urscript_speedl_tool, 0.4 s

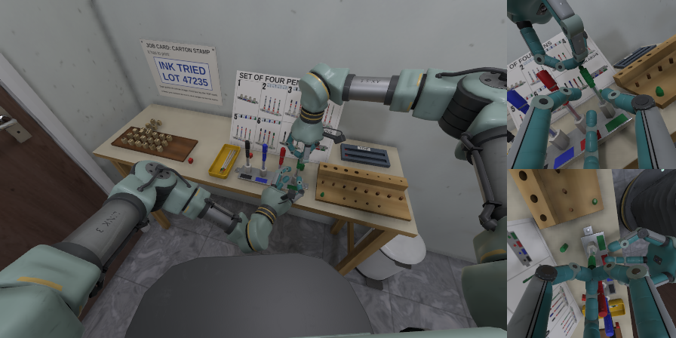R 152 457 453, 0 100 0, -88 0 -47, 0, tips 0 -7 132, 7 4 132, -6 4 133. L 122 510 416, 53 0 85, 85 0 -53, 36, tips 0 26 147, 22 -13 147, -22 -13 146. Base. Camera 594, 0 75 66, 100 0 0

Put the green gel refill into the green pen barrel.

speedl(in_tool([0.002, 0.001, 0.001, 0.00, 0.00, 0.00]), a=5) # right
rq_move(255) # right
set_thumb([0.000, -0.001, 0.003]) # right
set_index([0.007, 0.003, 0.007]) # right
set_middle([-0.006, 0.002, 0.004]) # right
speedl(in_tool([0.000, 0.000, 0.000, 0.00, 0.00, 0.00]), a=5) # left
rq_move(191) # left
set_thumb([0.000, 0.000, 0.000]) # left
set_index([0.000, 0.000, 0.000]) # left
set_middle([0.000, 0.000, 0.000]) # left
set_base([0.000, 0.000, 0.000])
